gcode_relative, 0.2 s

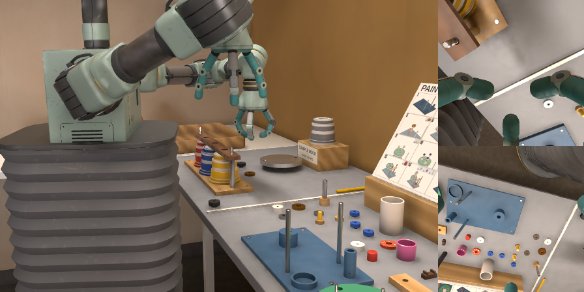R 343 -176 369, 0 1 -100, 0 100 1, 142, tips 0 -82 147, 71 41 147, -71 41 147. L 429 235 190, 0 1 -100, 96 26 0, 40, tips 0 29 132, 23 -14 132, -24 -13 132. Base. Camera 287 -1173 473, 3 98 -21, 100 -3 -2

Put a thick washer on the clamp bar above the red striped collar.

T2 G91 G1 X0.0 Y0.0 Z0.0 A0.0 B0.0 C0.0 S39.9
T2 M100 (thumb) 0.0 -0.9 0.2
T2 M100 (index) 1.4 0.1 0.4
T2 M100 (middle) -1.0 -1.0 1.6
M100 (base) 11.1 -22.4 0.0
